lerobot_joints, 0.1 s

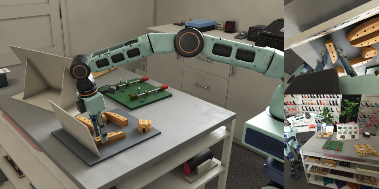R joints -39 72 18 39 -24 82 -31, 509 435 51, -3 -20 -98, 99 -11 -1, 30. Torso joints 429. Base. Camera -307 964 638, 68 -61 -40, -66 -75 1
{"j1.pos": -39.4, "j2.pos": 71.8, "j3.pos": 18.1, "j4.pos": 38.6, "j5.pos": -24.1, "j6.pos": 81.8, "j7.pos": -30.9, "grip.pos": 21, "t1.pos": 428.8, "forward.pos": 0.0, "left.pos": 0.0, "turn_left.pos": 0.0}

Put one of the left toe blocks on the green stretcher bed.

{"j1.pos": -39.3, "j2.pos": 70.8, "j3.pos": 18.1, "j4.pos": 39.1, "j5.pos": -24.0, "j6.pos": 82.2, "j7.pos": -31.0, "grip.pos": 15, "t1.pos": 428.9, "forward.pos": 0.0, "left.pos": -0.2, "turn_left.pos": 0.0}
